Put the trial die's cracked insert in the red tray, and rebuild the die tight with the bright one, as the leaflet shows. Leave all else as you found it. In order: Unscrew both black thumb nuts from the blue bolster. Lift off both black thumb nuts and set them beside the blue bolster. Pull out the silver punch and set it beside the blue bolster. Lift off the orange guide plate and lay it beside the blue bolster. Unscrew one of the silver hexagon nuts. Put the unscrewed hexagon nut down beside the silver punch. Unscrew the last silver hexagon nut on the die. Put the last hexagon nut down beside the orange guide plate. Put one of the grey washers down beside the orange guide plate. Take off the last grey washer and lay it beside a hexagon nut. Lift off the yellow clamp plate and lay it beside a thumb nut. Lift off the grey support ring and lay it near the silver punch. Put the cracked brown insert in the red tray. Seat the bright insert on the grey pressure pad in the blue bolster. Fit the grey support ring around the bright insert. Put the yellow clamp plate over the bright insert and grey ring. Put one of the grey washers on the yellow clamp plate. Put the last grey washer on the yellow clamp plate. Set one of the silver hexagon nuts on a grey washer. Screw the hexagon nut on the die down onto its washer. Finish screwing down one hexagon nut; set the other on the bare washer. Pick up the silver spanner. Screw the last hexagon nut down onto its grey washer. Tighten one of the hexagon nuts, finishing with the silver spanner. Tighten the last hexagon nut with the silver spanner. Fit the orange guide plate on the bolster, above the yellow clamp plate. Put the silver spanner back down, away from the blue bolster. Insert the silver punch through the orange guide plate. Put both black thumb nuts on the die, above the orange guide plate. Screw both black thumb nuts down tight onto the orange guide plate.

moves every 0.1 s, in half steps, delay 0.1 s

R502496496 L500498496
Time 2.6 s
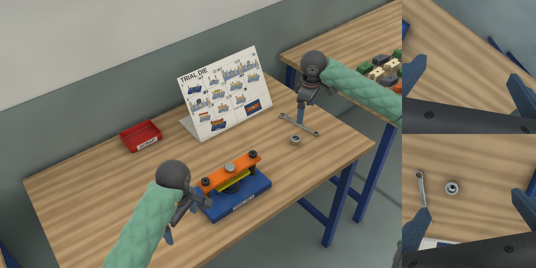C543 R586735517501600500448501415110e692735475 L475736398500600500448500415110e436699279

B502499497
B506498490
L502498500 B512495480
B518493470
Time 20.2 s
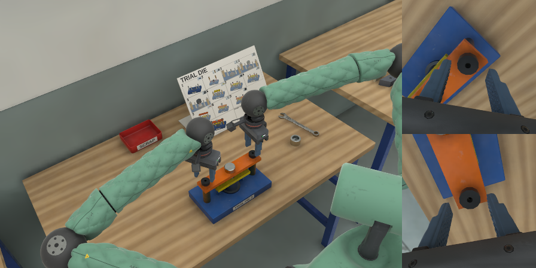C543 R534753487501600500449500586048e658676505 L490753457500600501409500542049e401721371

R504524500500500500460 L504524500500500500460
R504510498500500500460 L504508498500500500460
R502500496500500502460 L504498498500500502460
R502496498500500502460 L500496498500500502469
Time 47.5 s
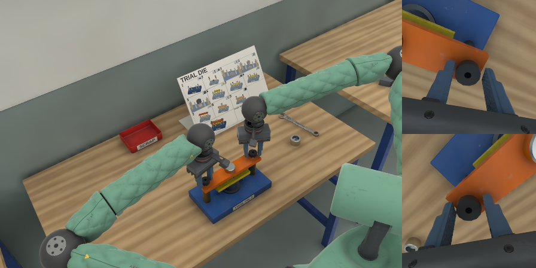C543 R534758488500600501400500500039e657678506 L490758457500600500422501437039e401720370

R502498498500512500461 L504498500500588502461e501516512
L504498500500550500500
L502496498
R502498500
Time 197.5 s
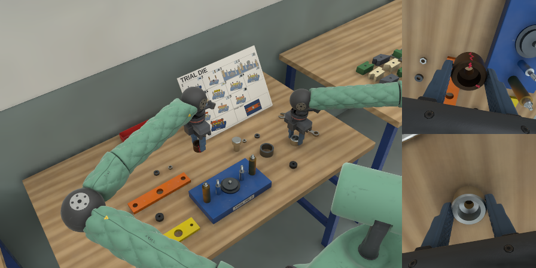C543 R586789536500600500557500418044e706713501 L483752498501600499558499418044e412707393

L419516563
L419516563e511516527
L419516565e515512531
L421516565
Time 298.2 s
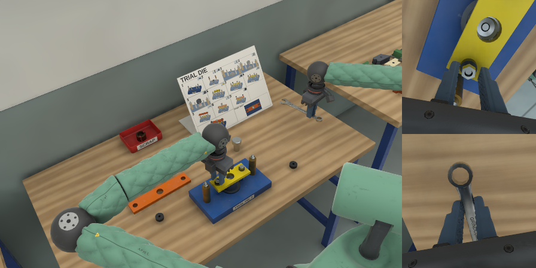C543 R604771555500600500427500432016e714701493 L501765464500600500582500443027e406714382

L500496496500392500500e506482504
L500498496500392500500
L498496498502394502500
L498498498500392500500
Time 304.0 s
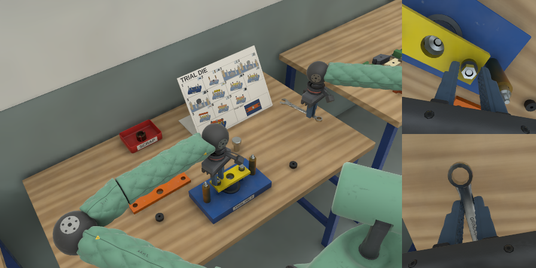C543 R604771555500600500427500432016e713701493 L501766464500600500446500416027e405719383

L498498498502390500500
L500498496502392500500
L500496496500392500500e502492504
L500496498500392500500
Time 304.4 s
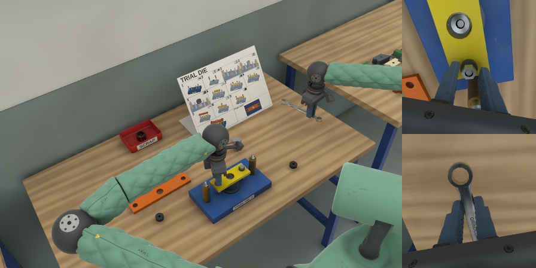C543 R604771555500600500427500432016e714701493 L501766464500600500526500403027e405717383

L500498498500390500500e504486504
L498500498500390500500
L498496498502392500500
L500496496502394500500e502490502
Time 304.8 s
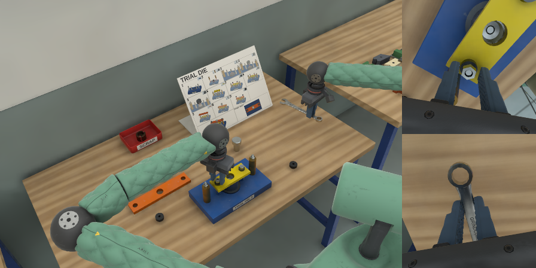C543 R604771555500600500427500432016e713701493 L501766464500600500589500454027e406713382

L500498496500390500500
L500498498500390500500e502484502
L498498498502392500500
L498496498502392500500
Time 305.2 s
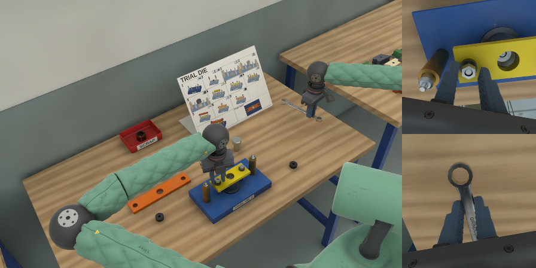C543 R604771555500600500427500432016e713701493 L501766464500600500594500534027e406709382

L500496498500390500500e504486504
L500498496500390500500
L500498496500394500473e502488502
L498496498500432498500
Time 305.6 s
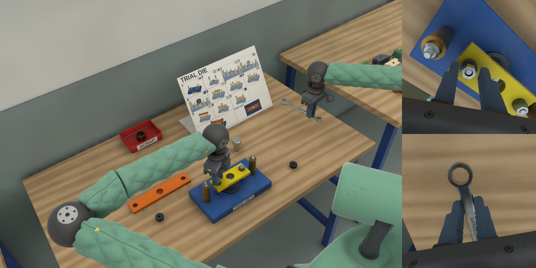C543 R604771555500600500427500432016e713701493 L501766464499600500537500593027e407706381

L498496498500474500500
hold
L500498498500504500500
L500498498500538500500
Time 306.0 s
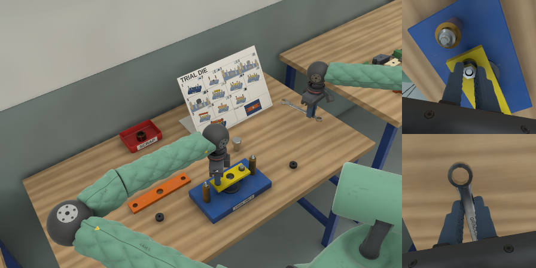C543 R604771555500600500427500432016e713701493 L501765464500600500507500600016e407704381

L498498498500582500500e500514508
L498498498500602500500
L498498498500608500500
L500498498500610500500e496524508
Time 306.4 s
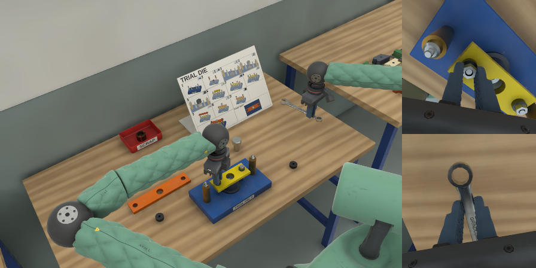C543 R604771555500600500427500432016e713701493 L501765464500600500554500584016e407706381

L500498498500608500500
L500498498500610500500e500520510
L500498498500608500500
L500498498500608500500e500518508
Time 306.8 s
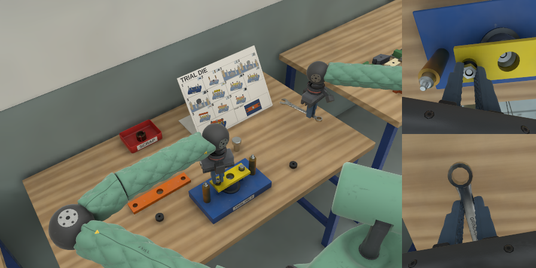C543 R604771555500600500427500432016e713701493 L501765464500600500599500516016e406710382

L500498498500610498500
L500498498500608498500
L500498498500610500500e500524510
L500498498500610500500
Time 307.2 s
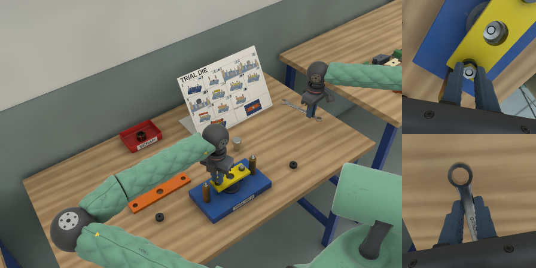C543 R604771555500600500427500432016e714701493 L501766464500600500579500438016e406714382

L500498498500610500500e500518508
L500498498500610500500
L500498498500610500500e502516508
L500498498500608500500
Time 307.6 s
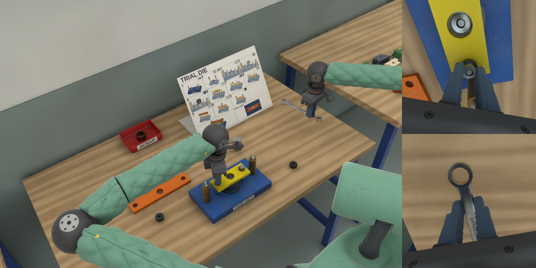C543 R604771555500600500427500432016e714700493 L501766464500600500507500400016e405717383

L500498496500608500500
L500498496500610500500e502518508
L500498496498610500500
L500498496498610500500
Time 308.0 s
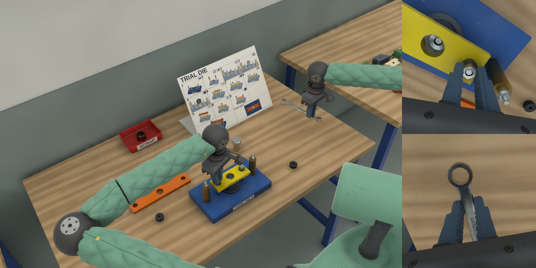C543 R604771555500600500427500432016e714701493 L501766464500600501431500427016e405720383

L500498496500608500500e502516508
L500498496500610500500
L500498496500610500500
L500498496500608500500e502520508
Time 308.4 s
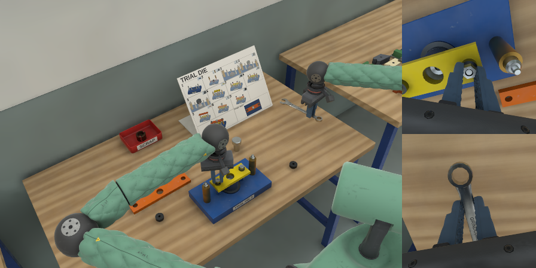C543 R604771555500600500427500432016e714700493 L501766465500600500400500503016e405723384

L500498496500582500500
L500498496500534500500
hold
hold
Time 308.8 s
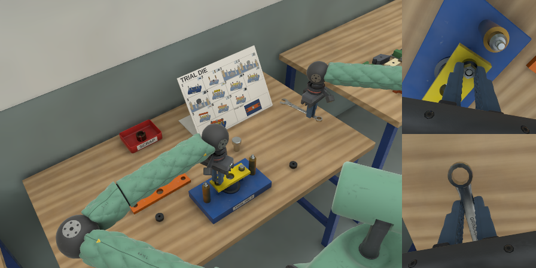C543 R604771555500600500427500432016e714700493 L501766464500600500417500556016e405725384

L500498496500498500511
hold
hold
hold
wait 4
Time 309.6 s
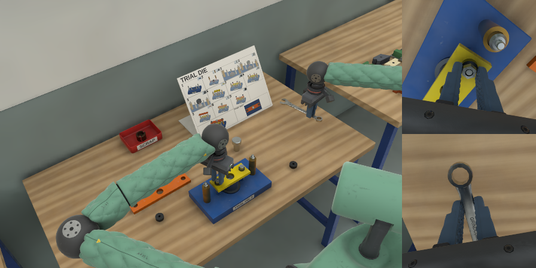C543 R604771555500600500427500432016e714700493 L501766464500600500417500556027e405725384

L498498498500490500500
L498498498500450500500
L498498498500410500500e504488504
L500496498500394500500
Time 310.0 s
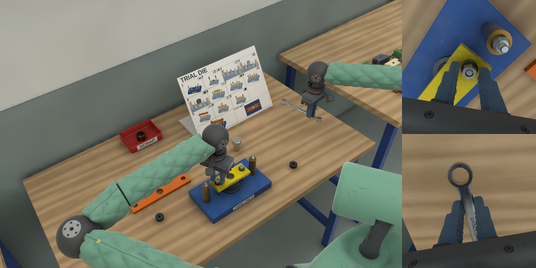C543 R604771555500600500427500432016e714700493 L501766464500600500409500541027e405725384

L500496498500392500500
L498498496500392500500e502490502
L498498496500390500500
L500496498502390500500
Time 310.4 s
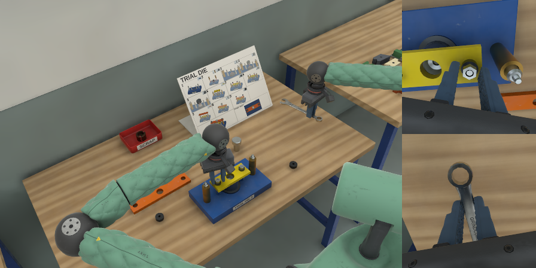C543 R604771555500600500427500432016e714701493 L501766464500600500408500462027e405722384

L500498498502390500500e502490502
L500498498500392498500
L498496496500394498500
L498496498500392500500e500492502
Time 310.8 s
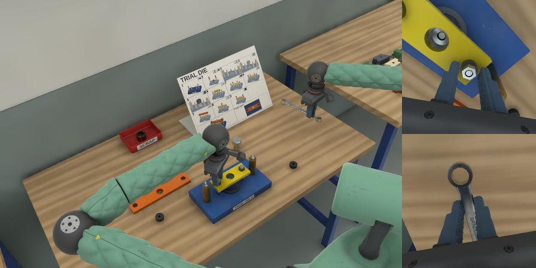C543 R604771555500600500427500432016e714701493 L501766464500600500466500406027e405719383

L500498498500390500500
L500498498502392500500e504488504
L498498498502392500500
L498496496500392500500e504486502
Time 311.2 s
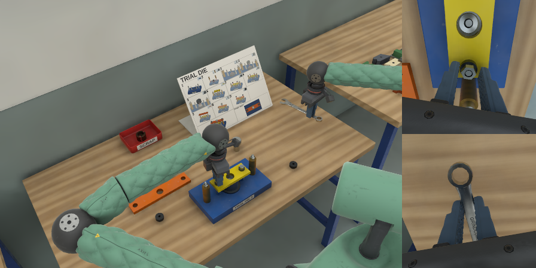C543 R604771555500600500427500432016e713700493 L501766464500600500547500412027e405716383

L500498496500392500500
L500496498500390500500
L500498498500392500500e502490504
L500498498500390500500
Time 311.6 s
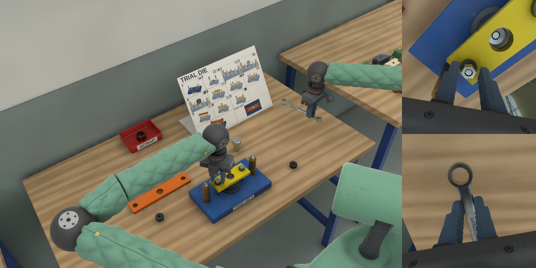C543 R604771555500600500427500432016e714701493 L501766464500600500597500475027e406712382

L500496496502392500500e504486502
L498498496502394500500
L498498498500392500500e504488504
L498496498500392500500
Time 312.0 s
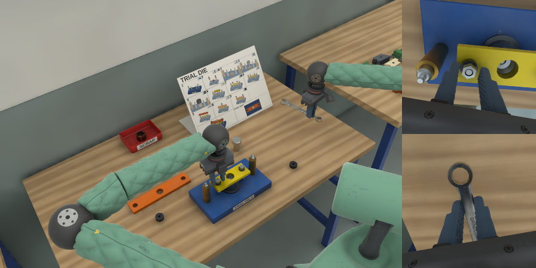C543 R604771555500600500427500432016e713701493 L501766464500600500584500555027e406709381

L500496498500392500500e504486504
L500498498500394500473
L500498498500434500500
L500498496500476500500
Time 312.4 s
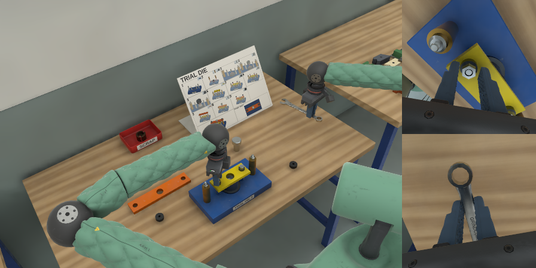C543 R604771555500600500427500432016e713701493 L501766464500600500518500598027e407705381

hold
L498498498502504500500
L498498498502542500500e502506506
L498498498500586500500
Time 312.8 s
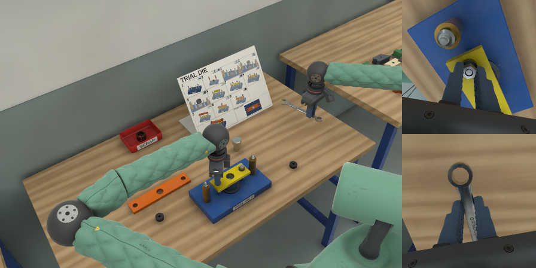C543 R604771555500600500427500432016e713701493 L501766464500600500508500600016e407705381

L498498498500604500500
L500498498500606500500e498524510
L500498498500610500500
L500498498500608500500e498520508
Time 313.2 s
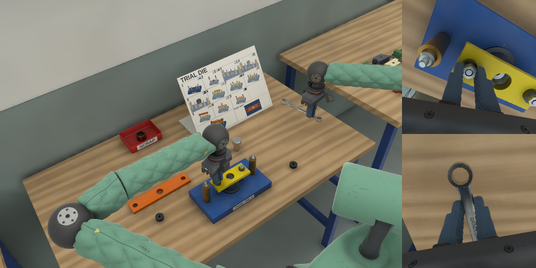C543 R604771555500600500427500432016e713701493 L501766464500600500572500569016e406708381

L500498498500606500500
L500498498500610500500
L500498498500608500500e500518508
L500498498500608500500
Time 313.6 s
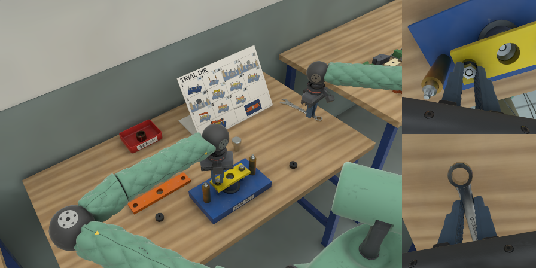C543 R604771555500600500427500432016e714701493 L501766464500600500600500493016e406712382

L500498498500610500500
L500498498500608500500e500520508
L500498498500610500500
L500498498500608500500
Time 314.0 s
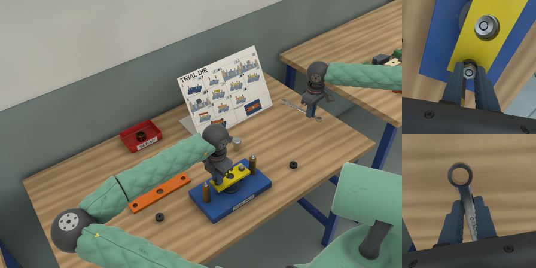C543 R604771555500600500427500432016e714701493 L501766464500600500562500421016e406715382

L500498498500608500500e500520508
L500498498500610500500
L500498498500608500500e502516508
L500498496500608500500
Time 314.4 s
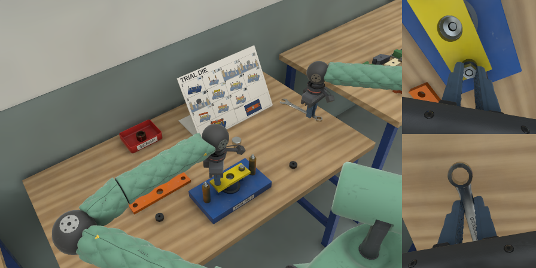C543 R604771555500600500427500432016e714700493 L501766464500600501484500401016e405718383

L500498496500608500500
L500498496498608500500e502518510
L500498496498610500500
L500498496500610500500e504516510
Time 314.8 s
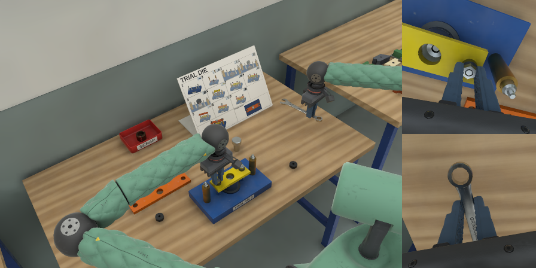C543 R604771555500600500427500432016e714701493 L501766464500600500417500445016e405721383

L500498496500608500500
L500498496500606500500
L500498496500608500500e502516508
L500498496500578500500
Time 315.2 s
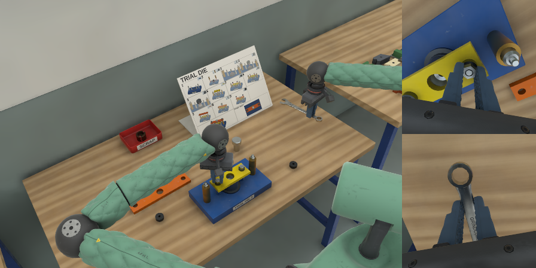C543 R604771555500600500427500432016e714701493 L501766465500600500403500524016e405725384

L500498496500530500500
hold
hold
L500498496500498500511
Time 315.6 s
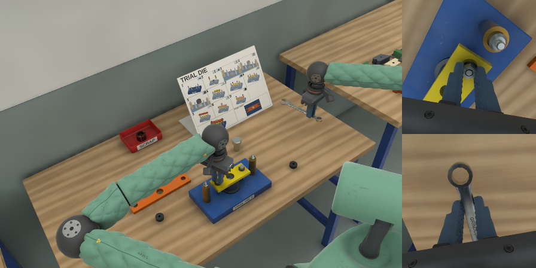C543 R604771555500600500427500432016e714700493 L501766464500600500417500556016e405725384

hold
hold
hold
L498498498500486500500
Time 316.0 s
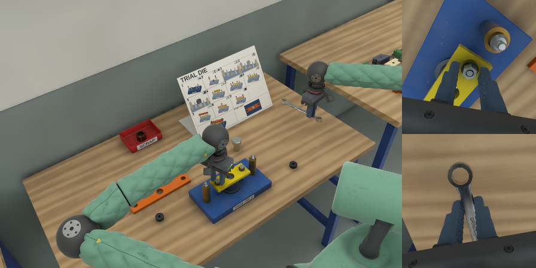C543 R604771555500600500427500432016e714700493 L502766464500600500417500556027e405725384

L498498498500444500500
L498496498500408500500e502490502
L498496498500394500500
L500496498500390500500
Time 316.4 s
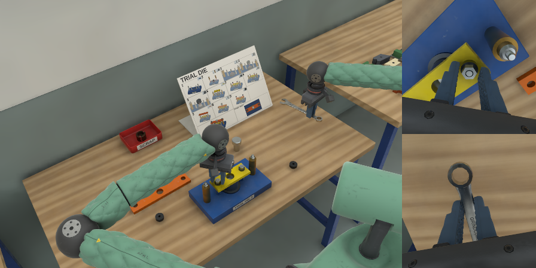C543 R604771555500600500427500432016e714700493 L501766464500600500402500521027e405724384

L500498496500390500500e502494504
L498498496500392500500
L498498498502392500500e502486500
L500498498502390500500
